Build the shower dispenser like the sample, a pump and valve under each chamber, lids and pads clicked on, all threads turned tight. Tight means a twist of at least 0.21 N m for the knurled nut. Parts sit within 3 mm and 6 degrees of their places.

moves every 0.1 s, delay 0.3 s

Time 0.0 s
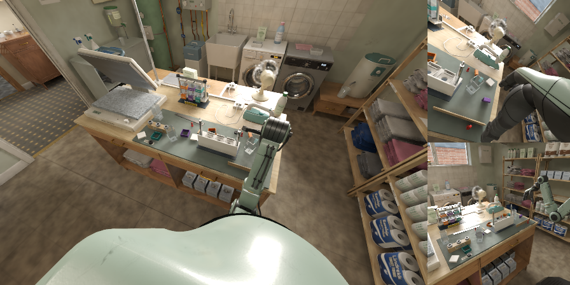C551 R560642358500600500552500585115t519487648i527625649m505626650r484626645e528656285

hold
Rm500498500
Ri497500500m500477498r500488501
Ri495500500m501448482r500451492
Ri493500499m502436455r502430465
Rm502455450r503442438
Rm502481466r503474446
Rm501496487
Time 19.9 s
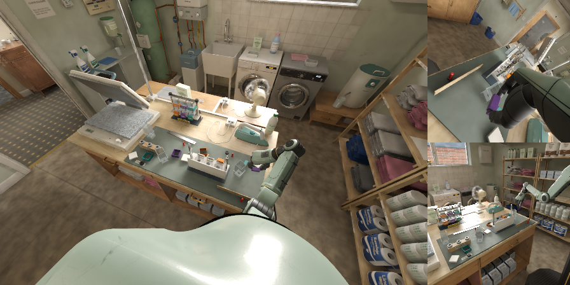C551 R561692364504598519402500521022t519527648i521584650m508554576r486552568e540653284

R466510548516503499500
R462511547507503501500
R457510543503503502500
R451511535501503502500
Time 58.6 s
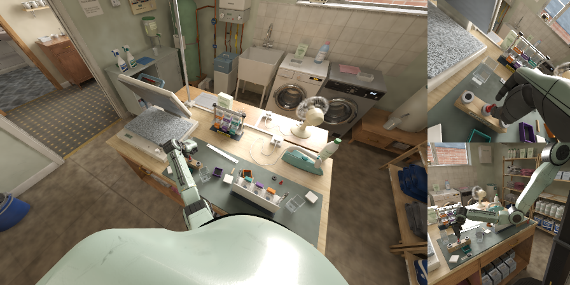C551 R460707390500600500549500587007t520538649i521575650m508552589r487548580e486656285

Rt500505500i500495500
Rt500505500i501495500
Rt500503500i500495500
R500501500t501505498i501494498r500500499
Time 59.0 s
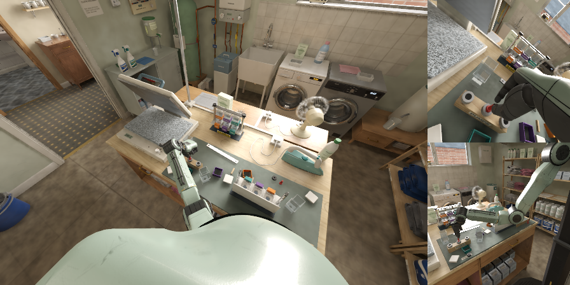C551 R460707390500600500549500587000t519545649i522568650m508552589r487548580e486656285

R499503499t501512496i502487496m500500497r500500497
R499504499t502516494i503485494m500500496r500500496
R499505499t501510497i502490497r500500496
R500507499t501508498i501492498m500500496r500500497
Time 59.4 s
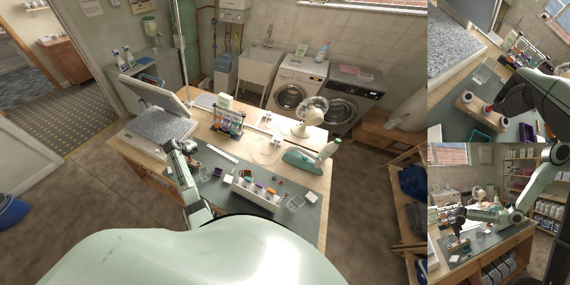C551 R460707390500600500549500587000t519548649i522563650m508552589r487548579e486656285

R500508500t501509497i501491497r500501497
R500510499t501507498i501493498
R500511499t501509498r500501500
R501512499
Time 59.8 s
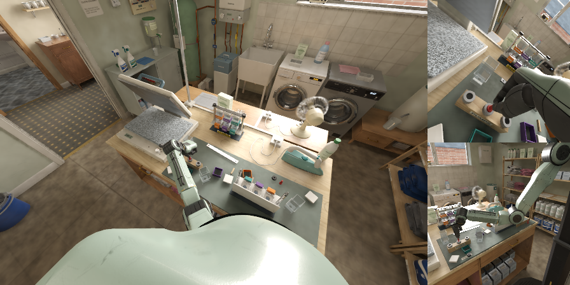C551 R459708391500600500549500587000t519549649i523562650m508552584r487548574e486656285

R501512499m500500501
R501511499
Rt501502500i500499500m500500503r500499502
R502509499m500500504r500499504
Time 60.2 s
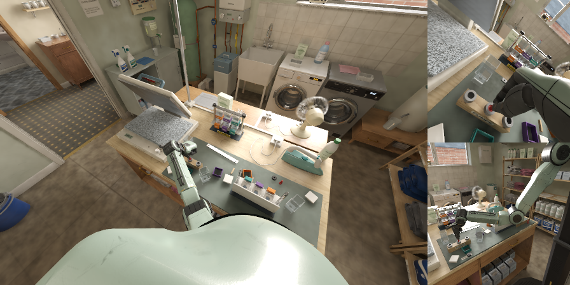C551 R459710391500600500549500587000t519549649i523562650m508552583r487550574e486656285

R502505499t501501500i499500500m500500504r500499504
R501502499t502509497i501493497m500500501r500500501
R501499499m500500498r500500498
R501496499t502505498i501495498m500500498r500500498
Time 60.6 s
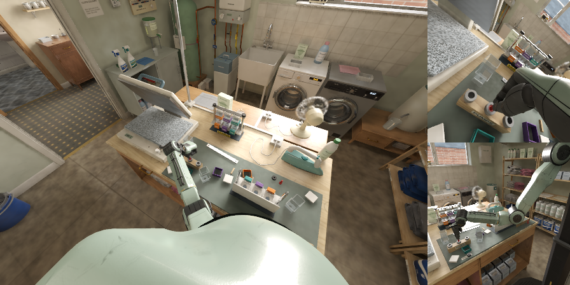C551 R459710391500600501549500587000t518549649i523562650m508552586r487549577e486656285

R501494500t502508498i501492498
R501494500t502510497i501490497m500500498r500501499
Rm500500497r500501498
Rt502508498i501492498
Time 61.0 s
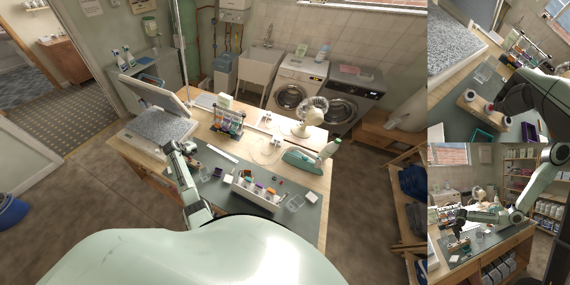C551 R459709390500600500549500587000t518550649i522563650m508552586r487548576e486656284

Rm500500499
Rt503505498i501495498m500500501
Rt502502499i500501500m500500503r500499502
Ri500501500m500500504r500499504
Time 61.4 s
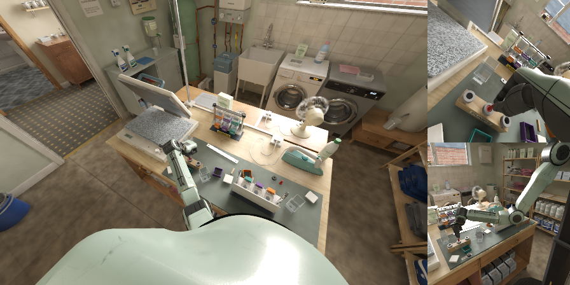C551 R459708390500600500549500587000t517549649i522563651m508552583r487549574e486656285

Rt502503499m500500504r500499504
Rm500500503r500500503
Ri500502501m500500502r500500502
hold
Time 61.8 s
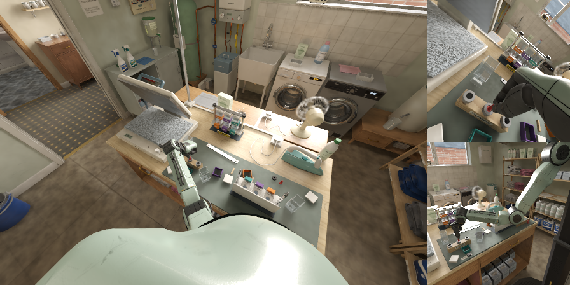C551 R459708390500600500549500587000t517546649i523561650m508552586r487549576e486656285

Rm500500501
Rt501505499i500499500
Rm500500499r500500499
Rt501505499i500497499
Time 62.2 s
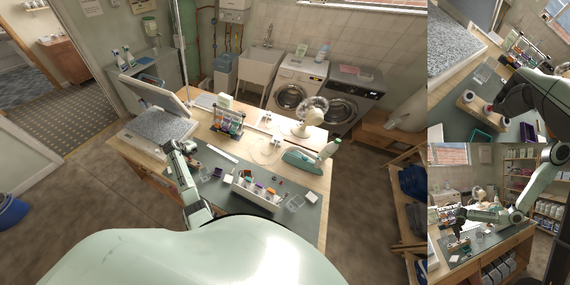C551 R459708390500600500549500587000t518547649i523562650m508552589r487548579e486656285

R500500500501500501500t501503499i500498499
R501502499503499506500t501491500i499510501
R502505498506497510500t502475500i498526501m500500501r500500501
R504506498508496514500t501469500i497531500m500500502
R504507497509497516500
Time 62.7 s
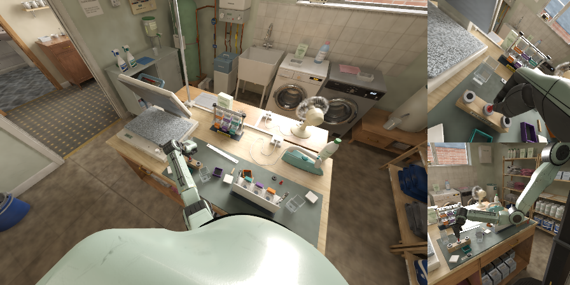C551 R459708390496600502549500587000t518547649i522565651m508552588r487548578e488657283

R503507497508497516500
R503506498507497514500i500503499
R503504500505498511500
R501504499504499507500t501500500
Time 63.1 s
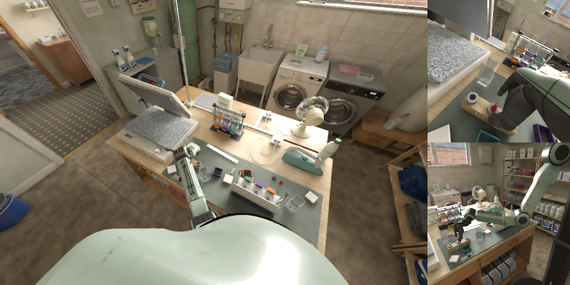C551 R459711389474596512544500590037t519517649i519595651m508552590r487548579e495662273

R501502499502499503500
hold
hold
hold
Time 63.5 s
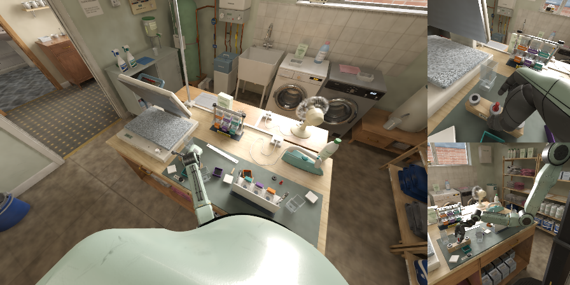C551 R460712389463592517542500591039t519516649i520596650m508552590r487548579e498664269

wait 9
R500505501t500503500i500497500
R501510501t500505500i500495500
R501512501i500495500
R500512500t500504500i500495500
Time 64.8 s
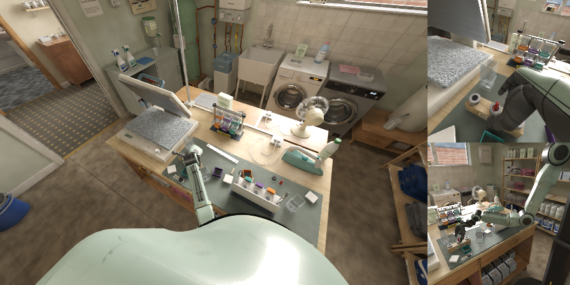C551 R460712389463591517542500591039t520517649i520596650m508552590r487548579e498664269

R500509500t500504500i500495500
R500507500t500504500i500495500
R500504500t500504500i500495500
Rt500504500i500495500
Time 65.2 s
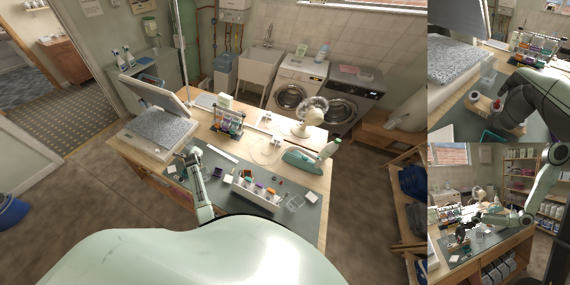C551 R460717390463591517542500591030t520522649i520590650m508552590r487548579e498664269

Rt500504500i500495500
Rt500504500i500495500
Rt500505500i501495500
Rt500505500i501495500
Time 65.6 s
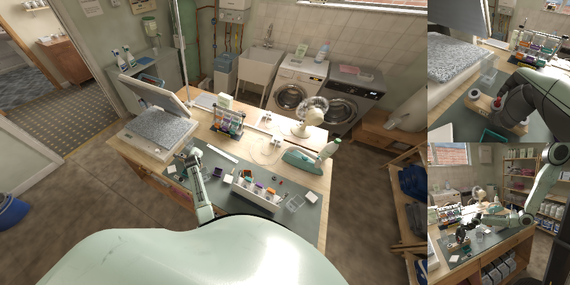C551 R460719390463591517542500591023t520526649i520585650m508552590r487548579e498664269

Rt500501500i501494500
Rt500505498i500494498m500500499
Rt500513496i501488496m500500496r500500497
R500499500t501520495i502484495r500500496
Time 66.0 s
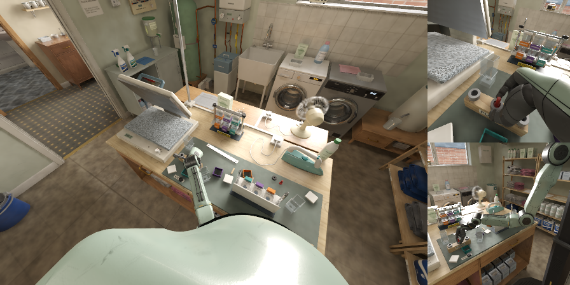C551 R460719390463591517542500591016t520531649i521580651m508552590r487548579e498664269

R500496500t501518496m500500496
R500492500m500500496r500500497
R500488500i503483495m500500496r500500497
R500485500m500500496r500500497
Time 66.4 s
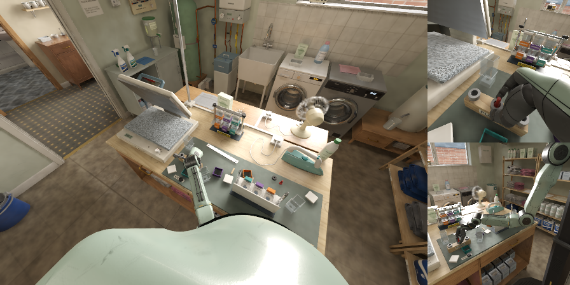C551 R460719390463591517542500591014t520532648i521578650m508552586r487548576e499664269

R500487500m500500496r500501497
R500490500500500501500m500500496r500501497
R500495500
R501498500m500501497r500501497
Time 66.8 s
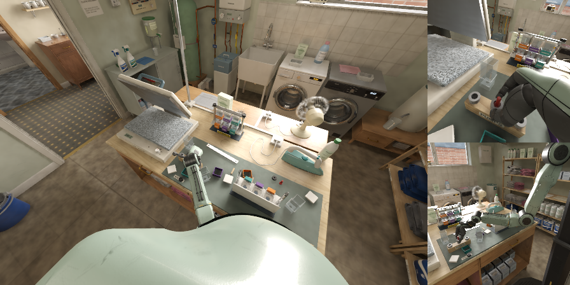C551 R460713390463591517542500591014t520532648i521578650m508552581r487548572e498664269

hold
hold
R502490500m500501499r500502499
R505480500500498500500
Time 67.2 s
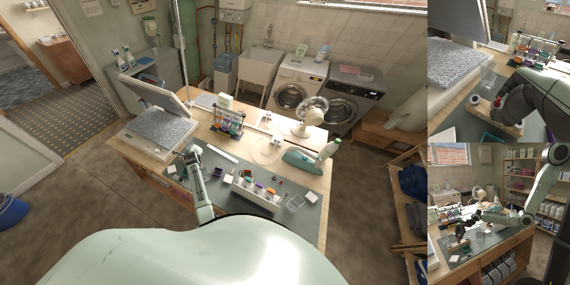C551 R460711390462591517542500591014t520532648i521578650m508553577r487550569e499664269

R517476500500495500500
R532478500500491500500
R545480502500488500500
R553481505500486500500
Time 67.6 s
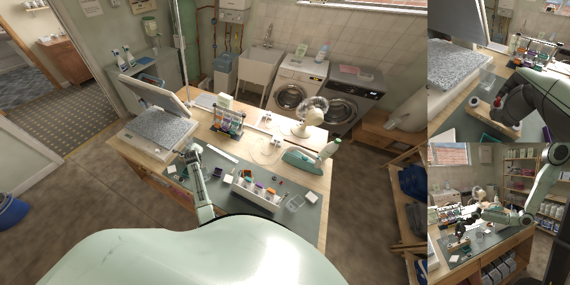C551 R462706390462591516540500592015t520532648i521578650m508554576r487552567e500664269

R557482506500485500500
R558482505500485500500
R558483502500485500500
R558482499500485499500
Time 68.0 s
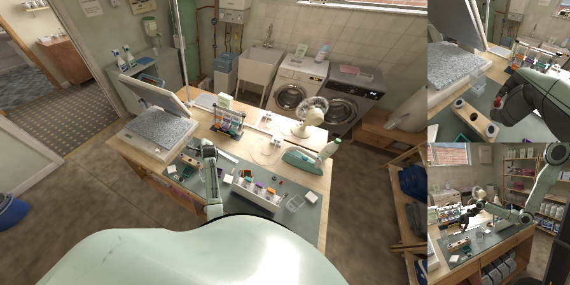C551 R479698391460591510525500597015t520532648i521578650m508554576r487552567e505664270

R557482493499485499500
R555482487499485500500
R552483478500485500500
R548483471500485500500
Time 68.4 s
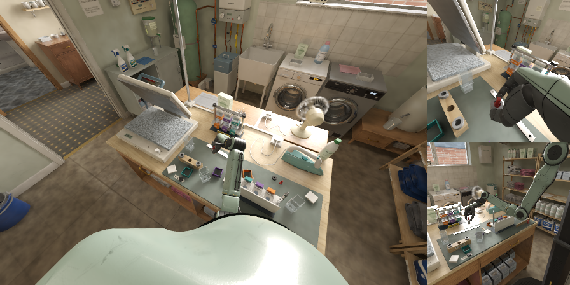C551 R507689391459591500499499600015t520532648i521578650m508554576r487552567e518660280

R543483463499486500500
R537485457499487499500t502517496
R531486452499487499500
R525490449498488500500
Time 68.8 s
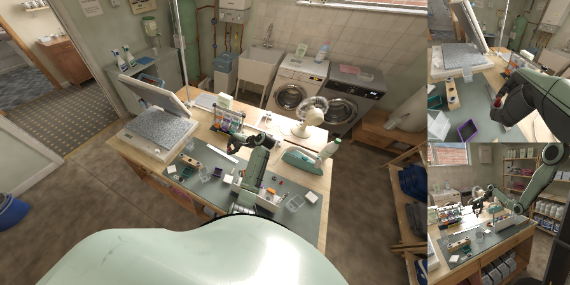C551 R527682382459591493479499598015t520532648i521578650m508554576r487552567e527657283

R518504451498490500500
R513519456498492500500
R508533466498494500500
R504542475498495500500
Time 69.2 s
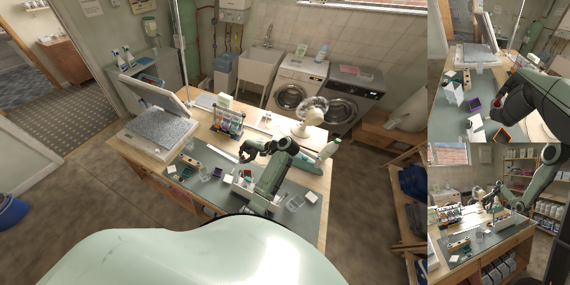C551 R543676359463591485460499592015t520532648i521578650m508554576r487552567e534658276

R502541481
R502533486499498500500
R501524491
R501516495500499499500
